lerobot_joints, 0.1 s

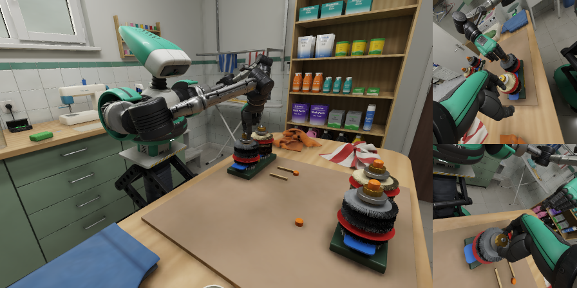R joints 106 26 -81 80 128 -88 -65, 466 2 169, 1 0 -100, -55 83 -1, 16, tips 15 26 124, 16 70 125, 6 43 71, -10 40 63, -21 39 57. L joints 128 72 -94 107 128 -79 -35, 432 221 228, 0 0 -100, -26 96 0, 28, tips 15 -17 124, 15 -76 125, 6 -44 74, -10 -41 66, -22 -39 60. Torso joints 217. Base. Camera 735 -709 413, -46 82 -35, 88 48 -3
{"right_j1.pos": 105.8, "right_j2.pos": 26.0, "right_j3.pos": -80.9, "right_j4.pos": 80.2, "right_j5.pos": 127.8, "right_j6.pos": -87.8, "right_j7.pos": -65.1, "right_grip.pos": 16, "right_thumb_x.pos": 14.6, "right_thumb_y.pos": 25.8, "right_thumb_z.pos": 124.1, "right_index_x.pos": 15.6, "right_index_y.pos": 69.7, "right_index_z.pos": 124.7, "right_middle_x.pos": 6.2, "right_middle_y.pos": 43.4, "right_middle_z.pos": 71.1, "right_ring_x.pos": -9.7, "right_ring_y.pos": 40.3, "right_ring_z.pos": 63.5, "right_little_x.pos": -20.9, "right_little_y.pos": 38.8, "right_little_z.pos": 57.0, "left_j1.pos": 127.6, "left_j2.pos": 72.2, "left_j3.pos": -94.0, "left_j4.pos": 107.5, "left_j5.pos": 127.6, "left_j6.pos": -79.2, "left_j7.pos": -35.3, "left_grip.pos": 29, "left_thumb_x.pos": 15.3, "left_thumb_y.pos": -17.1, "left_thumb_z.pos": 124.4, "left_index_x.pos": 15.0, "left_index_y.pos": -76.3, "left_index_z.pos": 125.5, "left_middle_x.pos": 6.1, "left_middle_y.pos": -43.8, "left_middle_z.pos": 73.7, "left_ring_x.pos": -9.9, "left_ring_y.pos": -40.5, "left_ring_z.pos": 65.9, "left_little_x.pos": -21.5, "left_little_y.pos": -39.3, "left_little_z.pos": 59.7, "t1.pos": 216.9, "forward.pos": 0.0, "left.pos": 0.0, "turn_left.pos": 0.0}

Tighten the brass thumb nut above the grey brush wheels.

{"right_j1.pos": 108.5, "right_j2.pos": 35.5, "right_j3.pos": -84.2, "right_j4.pos": 94.7, "right_j5.pos": 119.8, "right_j6.pos": -70.0, "right_j7.pos": -36.5, "right_grip.pos": 1, "right_thumb_x.pos": 15.6, "right_thumb_y.pos": 36.8, "right_thumb_z.pos": 121.1, "right_index_x.pos": 16.6, "right_index_y.pos": 59.7, "right_index_z.pos": 122.7, "right_middle_x.pos": 6.2, "right_middle_y.pos": 43.4, "right_middle_z.pos": 68.1, "right_ring_x.pos": -9.7, "right_ring_y.pos": 40.3, "right_ring_z.pos": 60.5, "right_little_x.pos": -19.9, "right_little_y.pos": 39.8, "right_little_z.pos": 54.0, "left_j1.pos": 127.3, "left_j2.pos": 72.3, "left_j3.pos": -94.2, "left_j4.pos": 107.4, "left_j5.pos": 127.6, "left_j6.pos": -79.0, "left_j7.pos": -35.5, "left_grip.pos": 29, "left_thumb_x.pos": 15.1, "left_thumb_y.pos": -16.9, "left_thumb_z.pos": 124.4, "left_index_x.pos": 15.3, "left_index_y.pos": -76.2, "left_index_z.pos": 125.5, "left_middle_x.pos": 5.8, "left_middle_y.pos": -44.0, "left_middle_z.pos": 73.5, "left_ring_x.pos": -10.0, "left_ring_y.pos": -40.6, "left_ring_z.pos": 66.1, "left_little_x.pos": -21.3, "left_little_y.pos": -39.4, "left_little_z.pos": 59.6, "t1.pos": 218.4, "forward.pos": -0.1, "left.pos": 0.0, "turn_left.pos": 0.0}
